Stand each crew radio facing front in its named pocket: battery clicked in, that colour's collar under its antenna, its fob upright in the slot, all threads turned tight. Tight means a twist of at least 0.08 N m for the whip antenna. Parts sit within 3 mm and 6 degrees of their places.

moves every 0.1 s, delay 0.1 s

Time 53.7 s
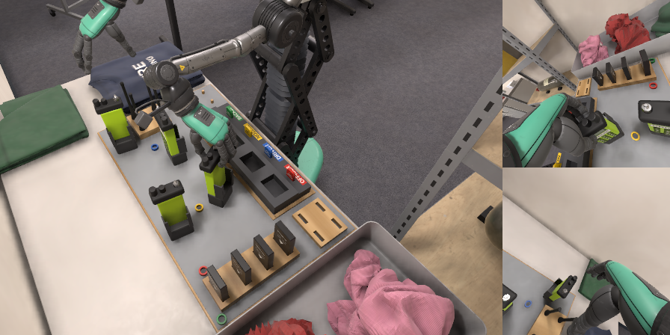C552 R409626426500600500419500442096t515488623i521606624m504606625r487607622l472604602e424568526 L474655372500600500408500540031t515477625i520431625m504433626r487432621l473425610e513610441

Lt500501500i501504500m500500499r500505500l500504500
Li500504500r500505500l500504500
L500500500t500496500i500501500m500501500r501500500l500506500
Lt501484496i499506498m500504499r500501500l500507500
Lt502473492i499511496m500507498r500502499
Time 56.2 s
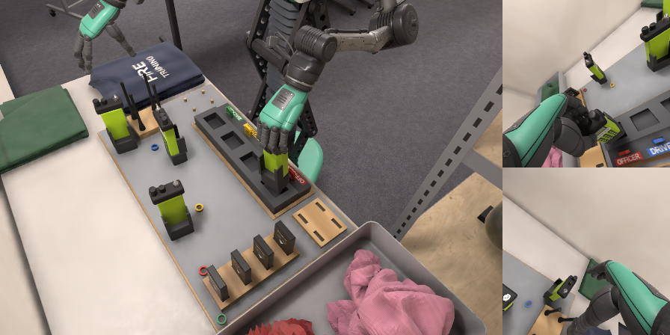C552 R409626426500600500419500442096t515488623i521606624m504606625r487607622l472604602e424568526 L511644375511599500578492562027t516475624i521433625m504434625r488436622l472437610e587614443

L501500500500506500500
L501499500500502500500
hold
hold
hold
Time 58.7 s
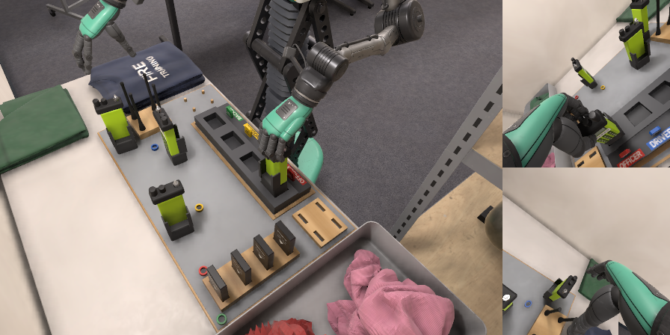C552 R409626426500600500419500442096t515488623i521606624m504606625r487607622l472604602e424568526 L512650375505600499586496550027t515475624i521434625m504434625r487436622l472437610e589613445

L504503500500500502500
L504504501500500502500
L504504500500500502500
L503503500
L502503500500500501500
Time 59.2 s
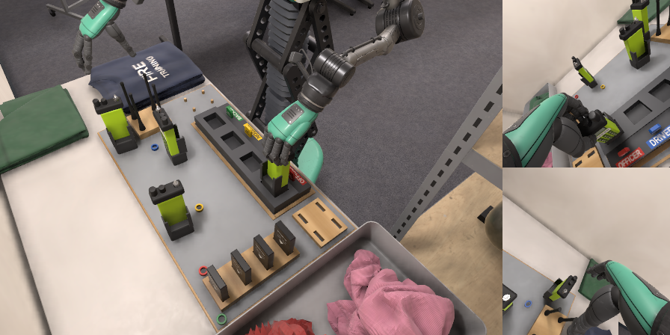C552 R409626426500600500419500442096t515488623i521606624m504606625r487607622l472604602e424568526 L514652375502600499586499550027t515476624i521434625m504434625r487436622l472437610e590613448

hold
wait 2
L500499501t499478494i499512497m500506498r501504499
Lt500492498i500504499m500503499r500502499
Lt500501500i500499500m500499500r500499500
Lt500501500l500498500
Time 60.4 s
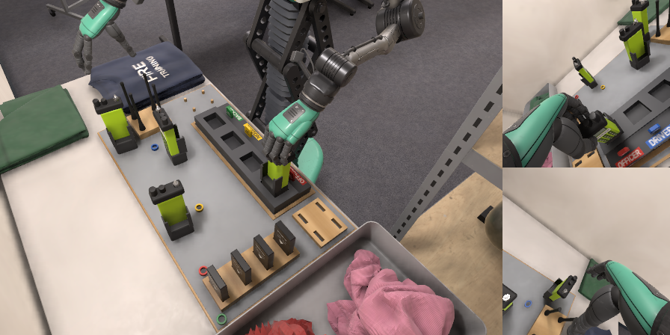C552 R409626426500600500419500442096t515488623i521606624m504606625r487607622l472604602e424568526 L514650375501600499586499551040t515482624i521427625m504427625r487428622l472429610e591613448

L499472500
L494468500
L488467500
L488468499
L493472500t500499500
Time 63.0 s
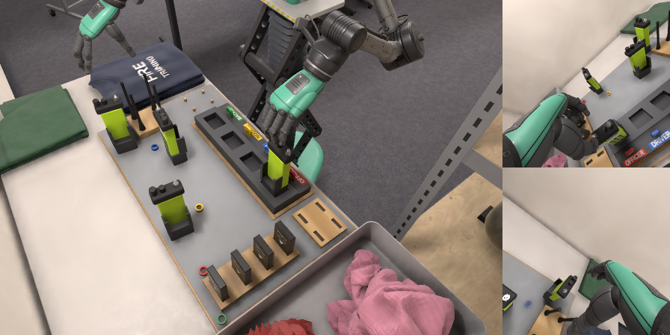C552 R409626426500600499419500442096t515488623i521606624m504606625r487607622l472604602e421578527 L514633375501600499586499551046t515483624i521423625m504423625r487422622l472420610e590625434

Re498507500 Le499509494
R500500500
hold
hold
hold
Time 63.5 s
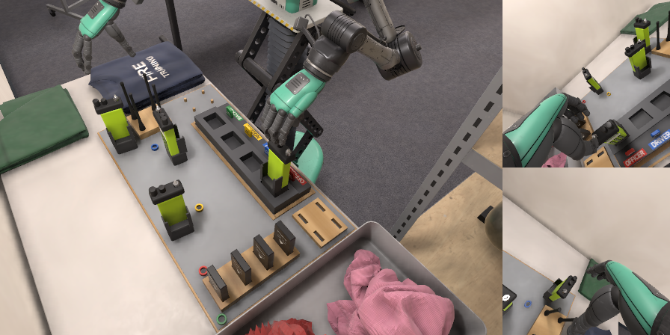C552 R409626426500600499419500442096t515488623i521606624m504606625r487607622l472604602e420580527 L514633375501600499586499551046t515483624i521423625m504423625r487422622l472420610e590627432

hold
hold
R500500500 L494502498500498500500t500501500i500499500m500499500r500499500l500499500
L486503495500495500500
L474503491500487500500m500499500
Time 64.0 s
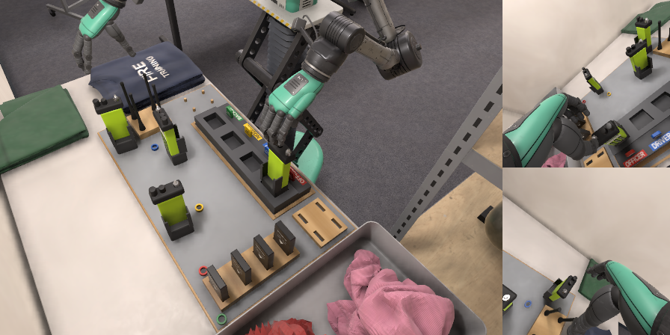C552 R409626426500600500419500442096t515488623i521606624m504606625r487607622l472604602e421580527 L512634374502600499585499553047t515484624i521422625m504422625r487422622l472419610e589627431

L463504488500478501500
L450506484500469501500e466498469
L442508481500463501500e449499466
L437508478500459501500e433500469
L435508476500459501500e420500478
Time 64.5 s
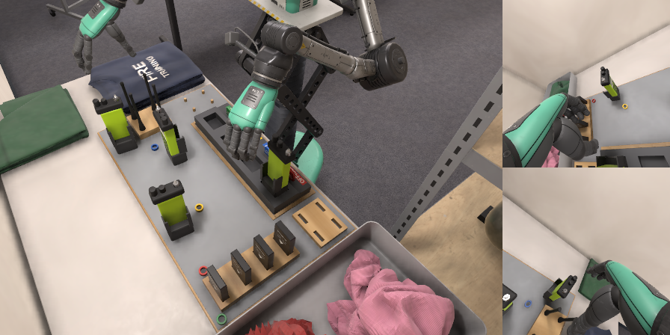C552 R409626426500600500419500442096t515488623i521606624m504606625r487607622l472604602e420581527 L487637365501600501544498590047t515484624i521422625m504422625r487421622l472419610e568626416

L436509475500459501500
L438510476499460501500
L445510478499464500500
L454511481499468500500
L465510485499472500500
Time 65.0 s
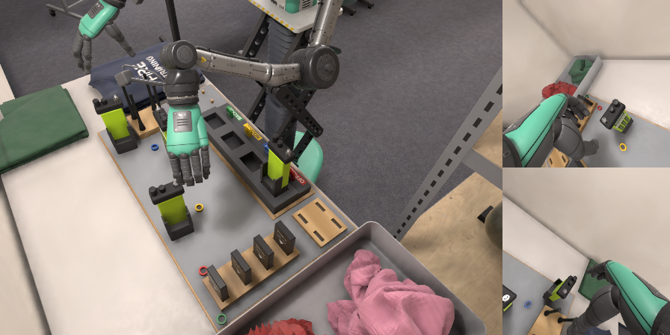C552 R409626426500600500419500442096t515488623i521606624m504606625r487607622l472604602e420581527 L458642352501600501480499598048t515484624i521422625m504422625r487421622l472419610e526620413

L474509490499477500500
L485507494499484500500
L493504498499490500500
L498502500499495501500
hold
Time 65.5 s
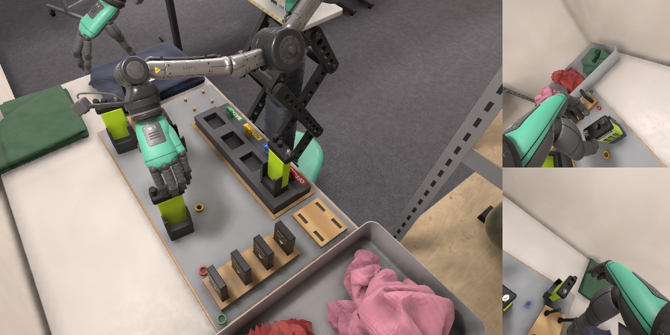C552 R409626426500600500419500442096t515488623i521606624m504606625r487607622l472604602e420581527 L451644348500600500455500589048t515484624i521422625m504422625r487421622l472419610e512611415

hold
hold
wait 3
L501505499501500500500
L501512498t500497500i500503500m500503500r500503500l500501500
L501519498t500495500i500505500m500505500r500505500l500503500
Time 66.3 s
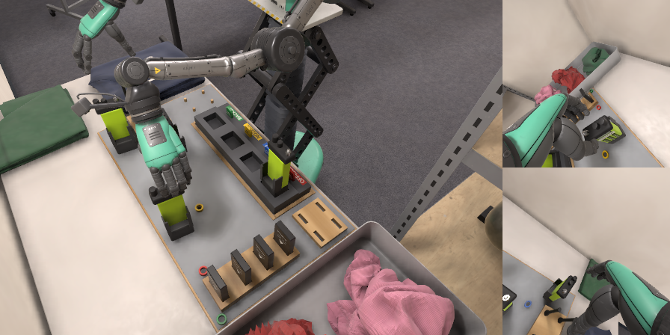C552 R409626426500600500419500442096t515488623i521606624m504606625r487607622l472604602e420581527 L451646348500600500455500589047t515484624i521422625m504422625r487421622l472419610e512612415

L501523499500499500500i500505500m500505500r500505500
L501520500t500496500i500505500m500505500r500505500l500503500
L500513501t500497500i500505500m500505500r500505500l500503500
L500506500t500497500i500505500m500505500r500505500l500503500
L500503500t500497500i500505500m500505500r500505500l500504500
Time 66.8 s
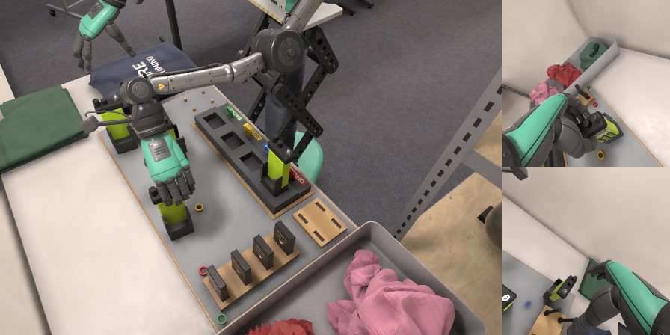C552 R409626426500600500419500442096t515488623i521606624m504606625r487607622l472604602e420581527 L451655348500600501454499589033t515478624i521430625m504430625r487430622l472424610e512613417

Lt500496500i500505500m500505500r500505500
Lt500499500i500501500m500501500r500506500l500505500
Lt501489498i500505499m500502499r500504500l500509500
Lt501478494i499510497m500504498r501503499
Lt501471490i499514495m500506497r501504499
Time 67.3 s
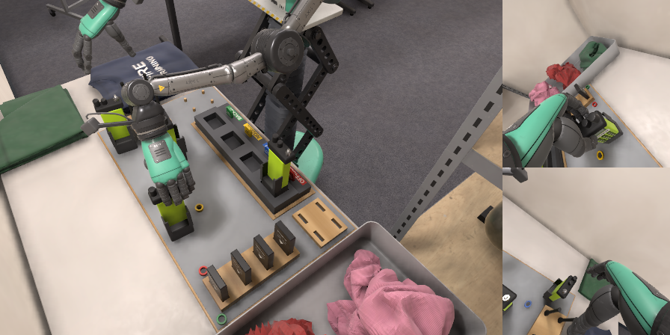C552 R409626426500600500419500442096t515488623i521606624m504606625r487607622l472604602e420581527 L451655348500600500454500589028t516477624i521433626m504434625r487435622l472433610e512613417

Lt501473491
Lt500473491i500517495m501508498l501502500
L501498500r500505498
L501493500500501500500
L503487501501504500500i499516495m500508497
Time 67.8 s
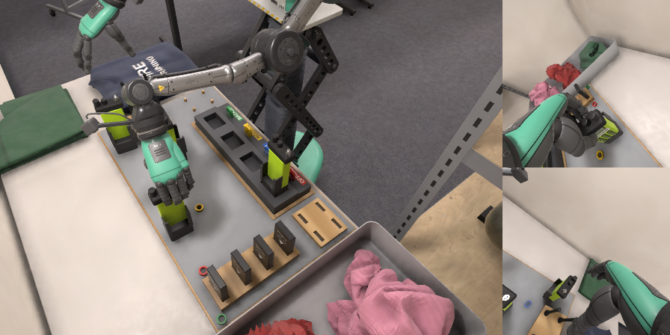C552 R409626426500600500419500442096t515488623i521606624m504606625r487607622l472604602e420581527 L451655348500600500454500589027t517475624i521433626m504434625r487435622l473437610e512614416

L510482508501512500500
L520481517501520500500
L532480528501527499500e557530494
L539479535502531499500e565526495
L543480542502533499500e569520498
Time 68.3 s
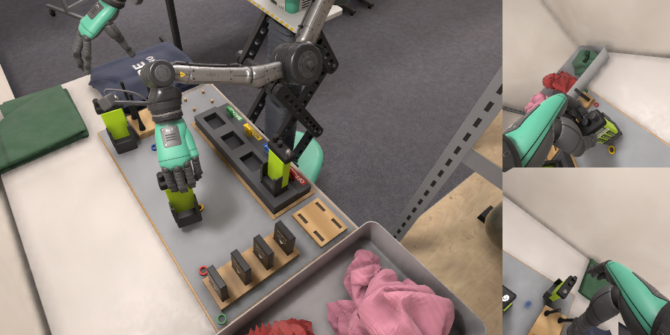C552 R409626426500600500419500442096t515488623i521606624m504606625r487607622l472604602e420581527 L460647356501600502484498599027t517475624i521433626m504434625r487435622l473437610e534625415

L546481548502533498500
L547484552502534498500
L547488553502535497500
L543494549502535497500t499473491r501503499
L539499542501535497500
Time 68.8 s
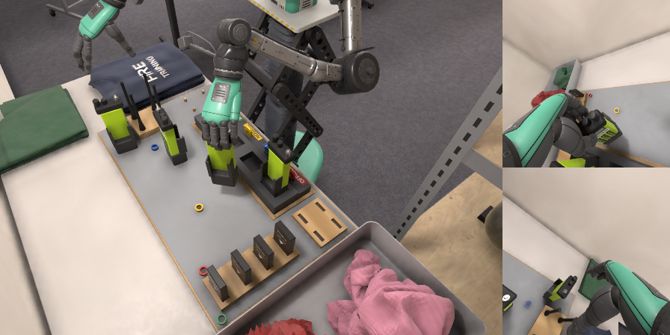C552 R409626426500600500419500442096t515488623i521606624m504606625r487607622l472604602e420581527 L483641382506600503542495591026t517475624i521433626m504434625r487435622l473437610e569629419

L531503532501532497500
L522505523501527497500
L513505514501520498500e525493510
L506504508501513499500e515495505
L502502503500507500500
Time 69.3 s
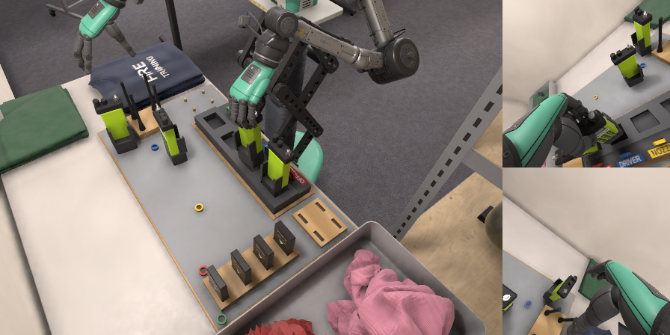C552 R409626426500600500419500442096t515488623i521606624m504606625r487607622l472604602e420580527 L496643395511599500578491561027t516475624i521433626m504434625r488435622l473437610e587626427

L501501501500503500500
Lt498473491
L500498500
hold
hold
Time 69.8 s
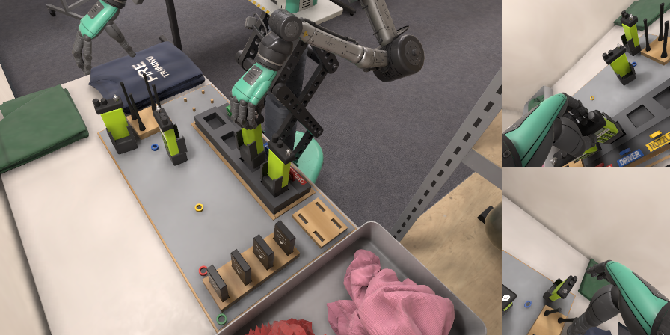C552 R409626426500600500419500442096t515488623i521606624m504606625r487607622l472604602e420581527 L496644395511599500581491558027t515475624i521433626m504434625r488434622l473437610e587626427

hold
L500499500
L500501500501503499500
L500504500502505499500
L500505500
L500504500
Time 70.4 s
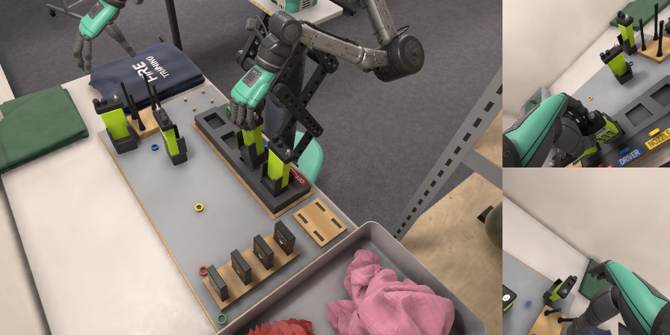C552 R409626426500600500419500442096t515488623i521606624m504606625r487607622l472604602e420581527 L496646395512599501583489554027t515475624i521433626m504434625r488434622l473437610e587626427

L499502502
L498500503
L496499503
L496499501
L498500499500501501500
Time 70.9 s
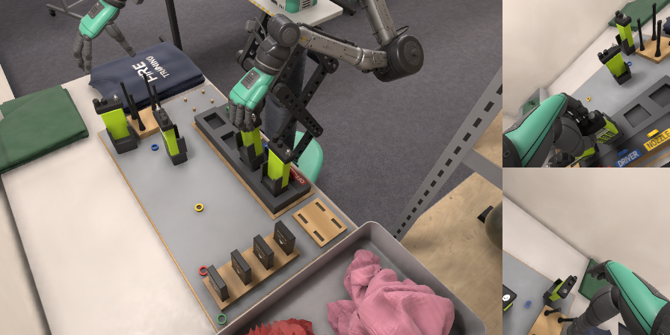C552 R409626426500600500419500442096t515488623i521606624m504606625r487607622l472604602e420581527 L495647396512599501583489554027t515475624i521433626m504434625r488434622l473437610e587626427

L502501499500501503500
L504502500500500503500
L505503500500500503500
L505503500500500503500
L505503500
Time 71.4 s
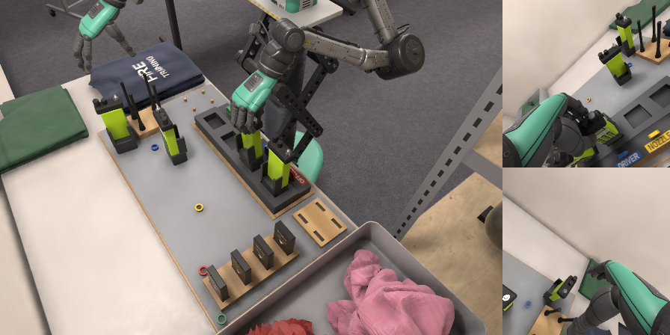C552 R409626426500600500419500442096t515488623i521606624m504606625r487607622l472604602e420581527 L496649395507600501584493554027t515475624i521433626m504434625r488434622l473437610e590627431

L504502500500500502500
L504503500500500502500
L504503500500500502500
L505503499500500502500
L505503500500500502500
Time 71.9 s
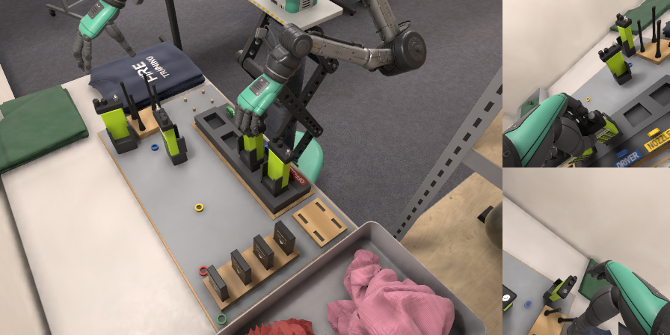C552 R409626426500600500419500442096t515488623i521606624m504606625r487607622l472604602e420581527 L498651395504600502584496554027t515475624i521434626m504434625r488434622l473437610e592628436

L504504500500500502500
L503503500
L502504500500500501500
L502503500
hold
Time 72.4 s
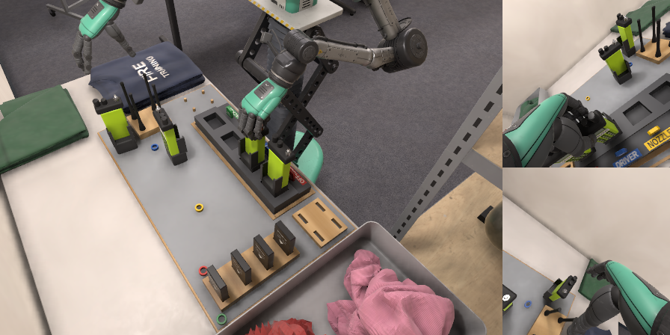C552 R409626426500600500419500442096t515488623i521606624m504606625r487607622l472604602e420581527 L500653395501600502584498554027t515475624i521434625m504434625r488434622l473437610e594628439

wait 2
Lt500481495i500511497m500506498r500503499
L500499500t500494499i500503499m500502499r500501500
Lt500501500i500499500m500499500r500499500l500499500
Lt500501500i500498500m500498500r500498500l500498500
Lt500501500i500498500m500498500r500498500l500497500
L500498501t500502500i500498500m500498500r500497500l500497500
L500493501t499505500i500494500m500494500r500493500l500492500
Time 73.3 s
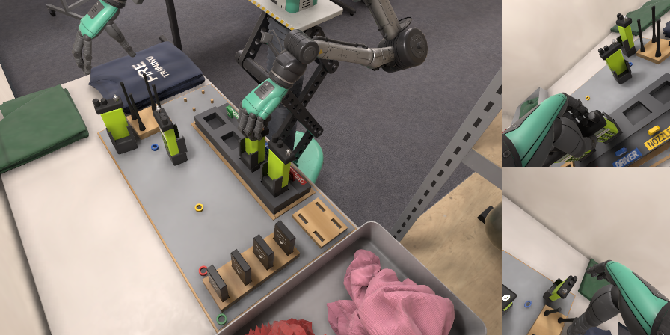C552 R409626426500600500419500442096t515488623i521606624m504606625r487607622l472604602e420581527 L500653395501600502584498554032t515478624i521431626m504431625r487432622l473434610e594628439

L500486500t500507500i500492500m500492500r500490500l500485500
L500478500t500505500l500488500
L499473500t500499500i500499500m500499500r500499500l500496499
L492475501t500501500i500498500m500498500r500498500l500497499
L482480500
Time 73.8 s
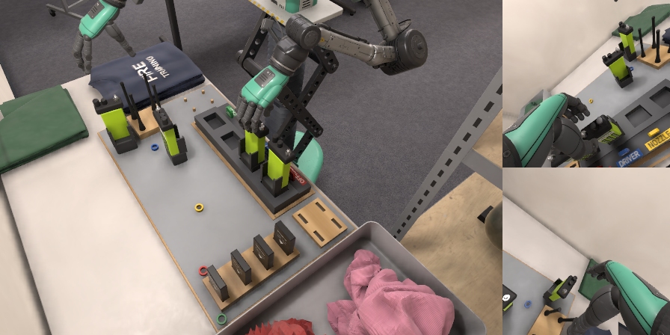C552 R409626426500600500419500442096t515488623i521606624m504606625r487607622l472604602e420581527 L499642395501600501584498554044t515483624i521423626m504424625r487423622l473421609e592627434

L465485499
L451488499
L442489501500501501500
L438491505e442500473
L438497512500502502500e440507486
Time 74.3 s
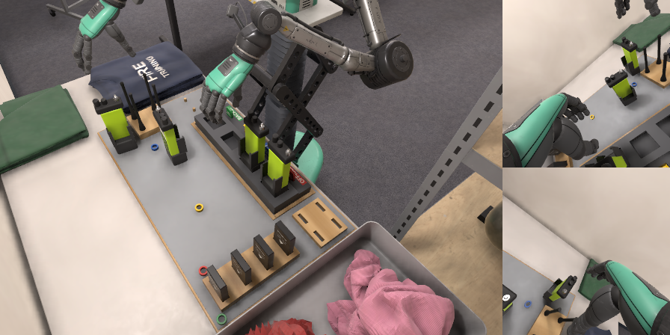C552 R409626426500600500419500442096t515488623i521606624m504606625r487607622l472604602e420581527 L474636395502600501585498553048t515484624i521422626m504422626r487421622l473419609e571624415

L440505518499502502500e443511497
L443513520499502501500
L447516517500502501500
L455516514
L465514511500501502500
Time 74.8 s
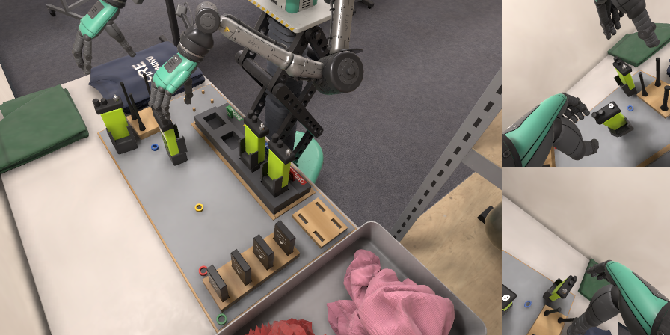C552 R409626426500600500419500442096t515488623i521606624m504606625r487607622l472604602e420581527 L447641402502600501586498550048t515484624i521422626m504422626r487421622l473419609e545628415

L477510508
L487508505
L494504502
hold
hold
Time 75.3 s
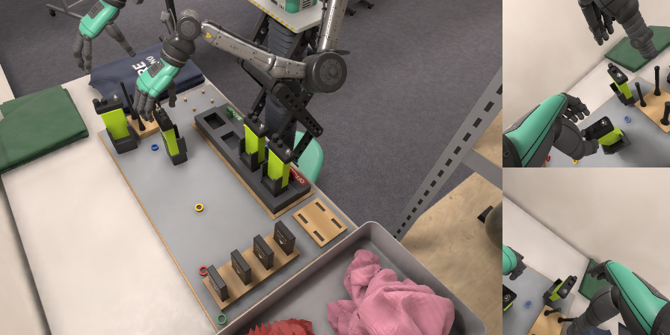C552 R409626426500600500419500442096t515488623i521606624m504606625r487607622l472604602e420581527 L440645404500600500587500550048t515484624i521422626m504422626r487421622l473419609e540629417

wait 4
L499506500
L499512500500501500500t500497500i500503500m500503500r500503500l500504500
L499520500t500494500i500506500m500505500r500506500l500506500
L500524500m500505500l500506500
L500521500t500495500i500506500m500505500r500506500l500506500
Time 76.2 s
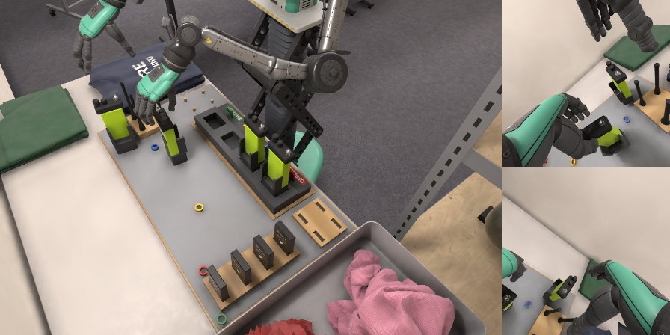C552 R409626426500600500419500442096t515488623i521606624m504606625r487607622l472604602e420581527 L439651404500600500587500549040t515481625i521426626m504426626r487425622l473423609e542631418

L500513500499500500500t500496500i500506500m500505500r500506500l500506500
L500507500t500496500i500506500m500506500r500506500l500505500
Lt500501500i500506500m500506500r500506499l500505500
L500501500i500502500m500506500r500506499l500505500
Lt500494499i500503499m500501499r500506500l500506500
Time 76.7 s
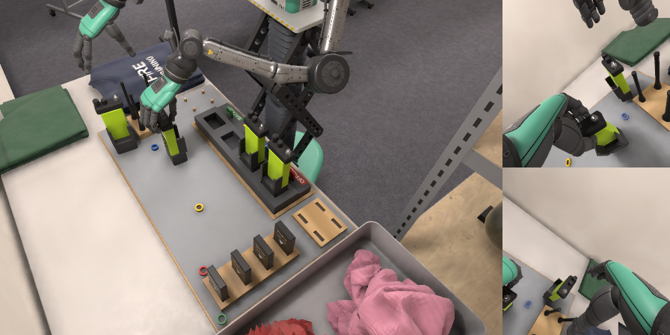C552 R409626426500600500419500442096t515488623i521606624m504606625r487607622l472604602e420581527 L439656404500600499587500549030t515479625i521434626m504434626r487434622l472432609e543631419

Lt501481496i500507498m501502499r500503500
Lt502471492i499513496m501504498
Lt503469490i499515495m500506498r501504499
Lt502470490i499517495m500508497r501505498l500501500
hold
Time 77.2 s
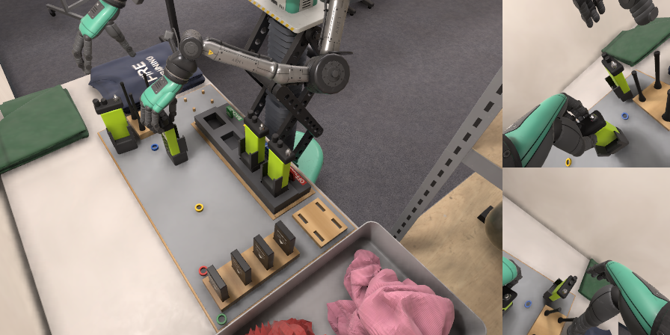C552 R409626426500600500419500442096t515488623i521606624m504606625r487607622l472604602e420581527 L439656404500600499587500549027t516475624i520434626m504434625r487435622l472437609e543632419

L500499500l500501500
L500494500500501500500i500518494r500504499
L500489500500504500500
L501487500500514501500
L503490501501526501500
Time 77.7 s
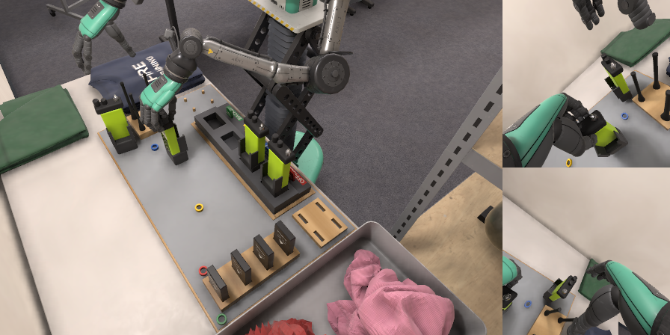C552 R409626426500600500419500442096t515488623i521606624m504606625r487607622l472604602e420581527 L439654404500600500589500545027t516475624i521434626m504434625r487436622l472438609e543630418

L507491502501536501500
L512490503501542502500
L516488504501544502500
L519488505502545501500
L523487507502545501500
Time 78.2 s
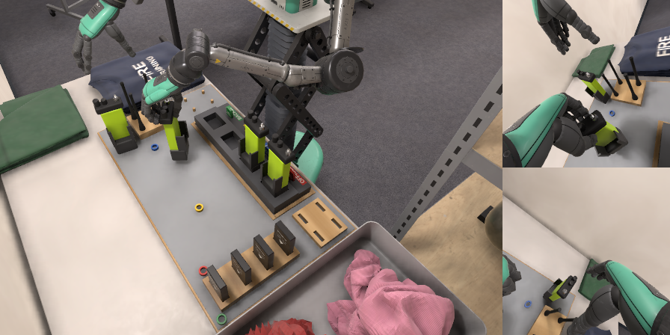C552 R409626426500600500419500442096t515488623i521606624m504606625r487607622l472604602e420581527 L445650406499600501598501479027t516475624i521434626m504434625r487436622l472438609e548623410

L525486508502545501500
L526486508502545501500
L526486507502545500500
L527488507502545499500
L528490508502545499500e484487494
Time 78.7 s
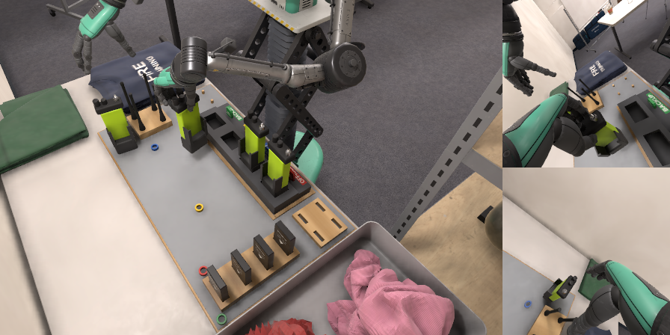C552 R409626426500600500419500442096t515488623i521606624m504606625r487607622l472604602e420581527 L457644410500600504554504416027t516475624i521434626m504434625r487436622l472438609e544617406

L529493508502545499500t500471490e490478488
L529495508502545498500e493471484
L529498507501545498500e493469484
L528499507501545498500e493470487
L526501506501544498500e492470489
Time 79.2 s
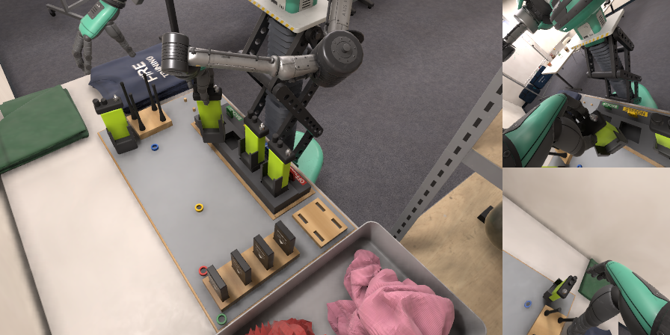C552 R409626426500600500419500442096t515488623i521606624m504606625r487607622l472604602e420581527 L472642414506600504477506403027t516475624i521434626m504434625r487436622l472438609e540604399

L523502506501542497500e490467490
L517502505500536497500e488468492
L512502503500530498500e489471494
L506502502500521499500e490480497
L503501501500513499500e493489499
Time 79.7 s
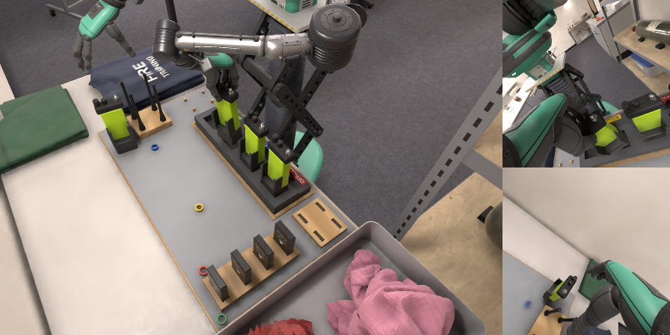C552 R409626426500600500419500442096t515488623i521606624m504606625r487607622l472604602e420581527 L482644415511599500424508436027t516475624i521434626m504434625r487435622l472438609e536590395

L501500501500506499500
hold
hold
hold
hold
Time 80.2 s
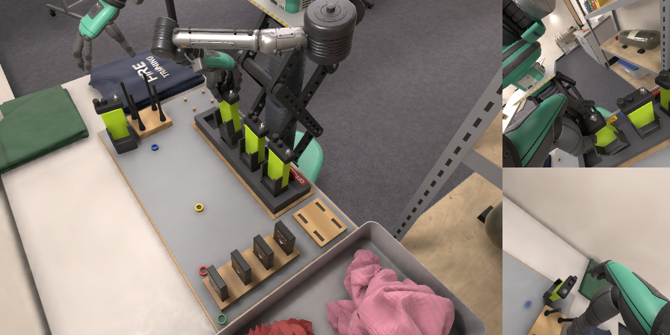C552 R409626426500600500419500442096t515488623i521606624m504606625r487607622l472604602e420581527 L482644416512599499419509442027t516475624i521434626m504434625r487435622l472438609e535589395

hold
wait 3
L501498501
Lt500471490m500507498r501505498
L500498501
hold
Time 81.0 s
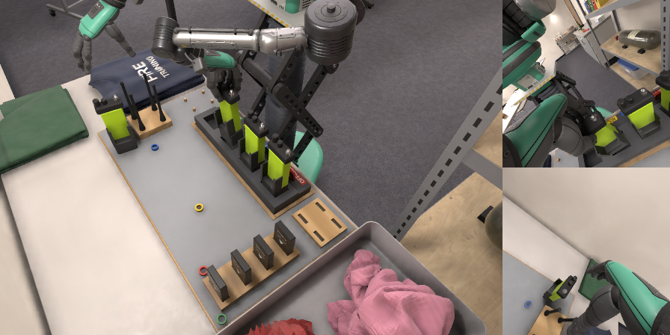C552 R409626426500600500419500442096t515488623i521606624m504606625r487607622l472604602e420581527 L482644416512599499419509442027t515475624i521434626m504434625r487436622l472438609e535589395

hold
L500498500500501500500
L501499501499504499500e496494500
L501500502499506498500e494489500
L500501502499505499500
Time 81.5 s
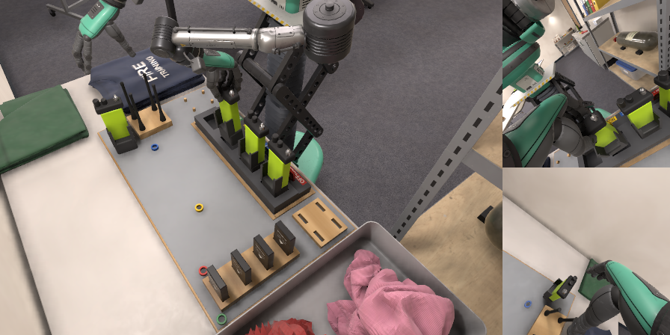C552 R409626426500600500419500442096t515488623i521606624m504606625r487607622l472604602e420581527 L482644416513599498417510446027t515476624i521434626m504434625r487436622l472438609e533587395

L500502501e497494500
L501504501e498495500
L500503500e498495500
L498502501e497494500
L497500503e494496501
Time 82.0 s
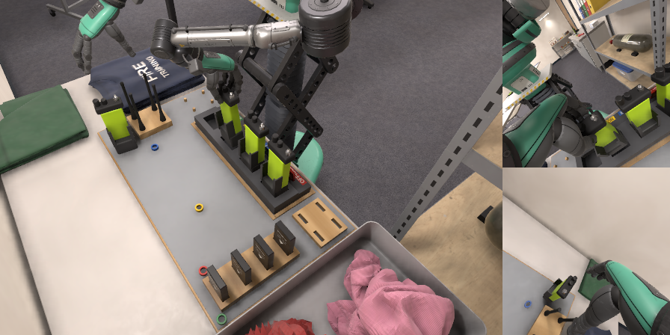C552 R409626426500600500419500442096t515488623i521606624m504606625r487607622l472604602e420581527 L482646416513599497416510447027t515476624i521434626m504434625r487436622l472438609e532585396

L496499503e495495501
L496499501e495494501
L499500500500500502500e500493499
L502501499500500503500e504494498
L504502499501500503500e508494497
